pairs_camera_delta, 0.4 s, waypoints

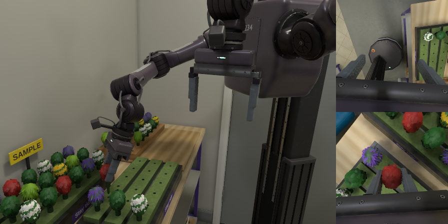R -188 192 735, -36 93 8, -48 -26 84, 36. L 109 -5 494, -2 96 28, -88 -15 46, 110. Base. Camera 546, 2 -96 -28

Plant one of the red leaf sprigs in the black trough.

R: position x=-1 y=+23 z=+8 rotation rx=-0.1 ry=+0.0 rz=+0.0 grip=-4 | L: position x=+0 y=+0 z=+1 rotation rx=-0.1 ry=+0.0 rz=+0.0 | base forward=+0 left=+0 turn_left=+0.0
